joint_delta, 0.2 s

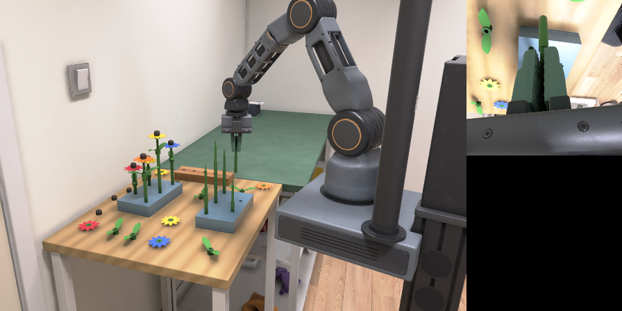R joints 12 24 112 4 47 41, 465 -78 167, -3 5 -100, -83 -56 -1, 6. Torso joints 534. Base. Camera -198 960 544, 52 -80 -31, -84 -55 1

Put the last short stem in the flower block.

R447452597506456489494 B500500500
